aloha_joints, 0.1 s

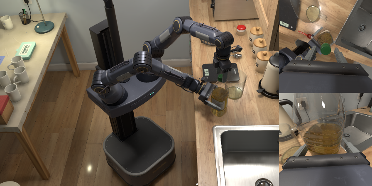R joints -39 65 5 84 45 -42 131, 602 214 95, 88 32 -34, 35 -94 0, 110. L joints -12 42 -2 39 -19 102 -110, 587 209 277, 0 0 -100, 89 -45 0, 62. Torso joints 542. Camera 1382 -847 1479, -59 40 -70, 65 76 -11
[-0.206, 0.734, -0.026, 0.674, -0.338, 1.786, -1.912, 0.56, -0.686, 1.143, 0.092, 1.463, 0.787, -0.740, 2.292, 1.00, 0.542]

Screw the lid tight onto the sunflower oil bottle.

[-0.206, 0.734, -0.026, 0.674, -0.338, 1.786, -1.912, 0.56, -0.686, 1.144, 0.092, 1.463, 0.788, -0.740, 2.292, 1.00, 0.542]
